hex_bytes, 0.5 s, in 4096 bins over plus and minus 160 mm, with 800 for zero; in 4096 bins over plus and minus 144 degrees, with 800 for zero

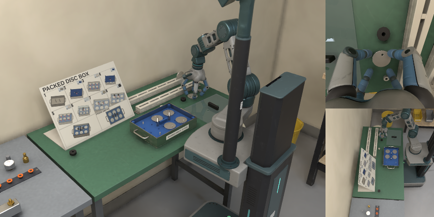R 181 993 1853, -6 100 6, 4 -5 100, 63, tips 0 -41 158, 41 0 158, 0 41 157, -41 0 158. Base. Camera 1022, 0 51 86, 100 0 0

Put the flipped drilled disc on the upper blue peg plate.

81481681D8217DA8009CE800800800800800800800800800800800800800800800
